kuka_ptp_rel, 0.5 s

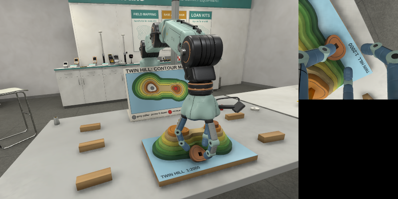R joints 7 74 31 1 67 55, 720 -85 881, 7 -1 -100, 48 -88 4, 49, tips 0 -32 147, 28 16 147, -28 16 147. Torso joints 322. Base. Camera 1024 -304 1128, -92 25 -28, 28 96 -5

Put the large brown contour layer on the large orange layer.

PTP_REL {A1 -0.76, A2 -1.06, A3 2.83, A4 -0.20, A5 1.36, A6 0.71}
GRIP(48.7)
